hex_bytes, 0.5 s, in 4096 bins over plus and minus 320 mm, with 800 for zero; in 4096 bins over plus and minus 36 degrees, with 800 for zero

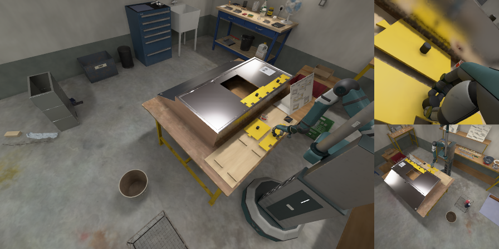R 802 1037 769, 0 100 0, -42 0 91, 17, tips 15 32 124, 24 63 125, 6 64 125. Base. Camera 1087, 4 77 63, 100 -5 0

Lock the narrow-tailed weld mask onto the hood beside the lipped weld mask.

7D180B6BF7FF803837FBF800800800800800800800800800800800800
